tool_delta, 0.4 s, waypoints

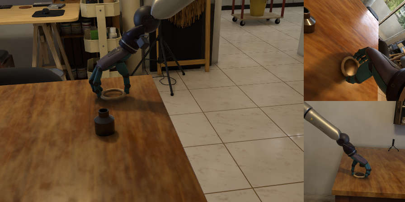R -129 406 940, -1 100 2, -98 -1 -19, 67, tips 16 2 124, 21 84 126, 4 84 126, -12 78 122, -27 80 109. Camera 1227, -1 42 91, 100 2 0

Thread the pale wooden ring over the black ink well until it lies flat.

R523504465500500500486t499505501i500497500m500499500r500500500l500500500
